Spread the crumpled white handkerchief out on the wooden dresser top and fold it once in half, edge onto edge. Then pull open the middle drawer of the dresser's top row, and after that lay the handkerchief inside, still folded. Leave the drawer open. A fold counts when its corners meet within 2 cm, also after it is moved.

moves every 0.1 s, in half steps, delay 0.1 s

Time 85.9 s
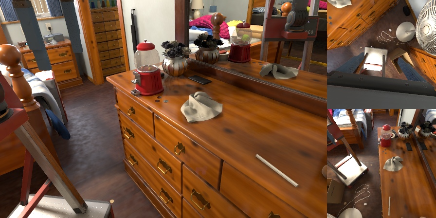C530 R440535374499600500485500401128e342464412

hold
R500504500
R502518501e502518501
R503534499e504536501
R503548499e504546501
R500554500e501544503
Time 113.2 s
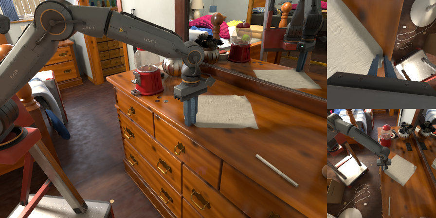C530 R523623432500600500419500441013e423517420

R500504500500500500493
R500502500500500500493
hold
R499502502500500500495
hold
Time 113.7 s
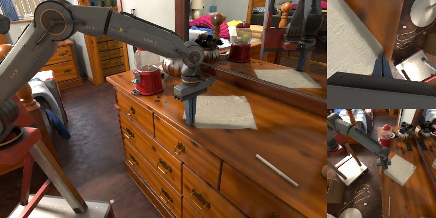C530 R523623432500600500419500441003e423517420

hold
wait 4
R499500502486482497500
R497498501473464492500
R497496501462450487500
R498494499458446488500
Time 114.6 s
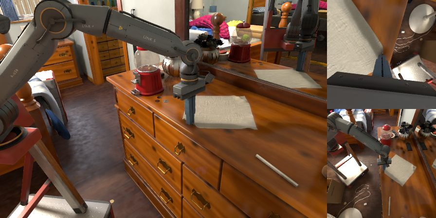C530 R522622432503600491427496431002e422516423

R499494502456444487500
R501492503456444487500
R503490503456442487500
R505488504456442487500
R505486504456444485500
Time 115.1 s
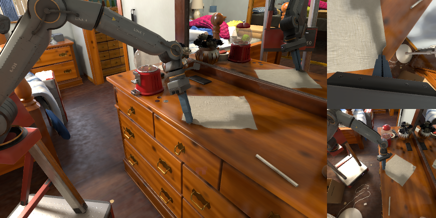C530 R523620433530587460472468410002e411509432

R506486507456444485500
R505488509456444487500
R506488511459444488500
R502488522478450500500
R496490531498458516500
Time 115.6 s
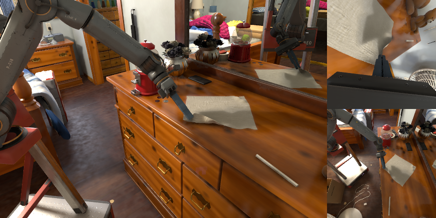C530 R524617435561565456511437423002e403504434

R493494534512468529500
R493496534521476534500
R494496536524478537500
R498496538526478538500
R498498542527478541500
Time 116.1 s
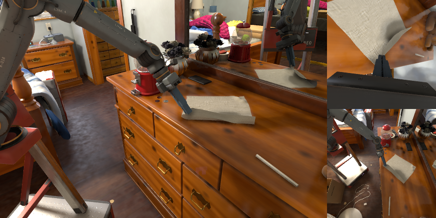C530 R522616444549585481546456423002e402502428

R504498549523480535500
R515498560505480519500
R527498567488482502500
R535500570481484493500
R536502568483486493500
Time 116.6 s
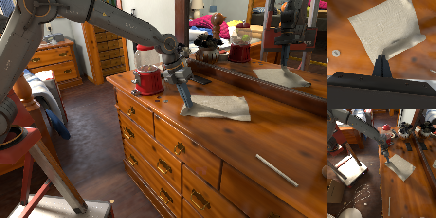C530 R526615459535593492565470430002e410509434

R532502571487494499500
R527502573495504507500
R519504576507516520500
R513504576516524530500
R508502566517522528500
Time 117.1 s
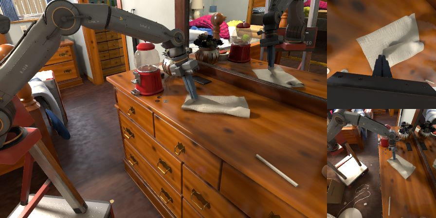C530 R534615478527596487565473429002e423525445

R504500549513516520500
R501498524508510512500
hold
R500500500
R500500500
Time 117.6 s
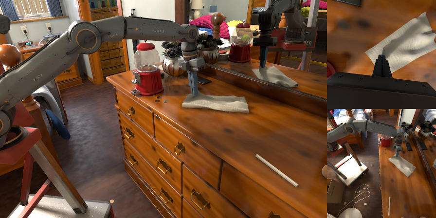C530 R534616486513599493559487421002e430535448

hold
hold
hold
R497484507498496499500
R494468515497492497500
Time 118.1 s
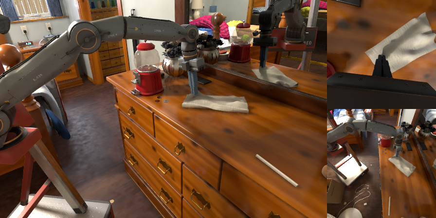C530 R534615487513599493560486421002e429535448

R490466524495488496500
R488482530492486499500
R490512530493486502500
R495536524494488504500
R497540518495492502500
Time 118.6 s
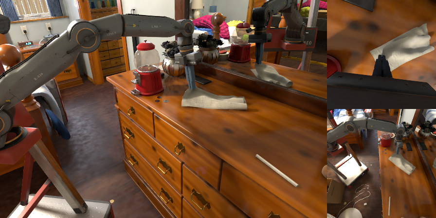C530 R532614494514598489569482430002e428537453

R499536514497494503500
R499518508
R501508503500498500500
R500498500
hold
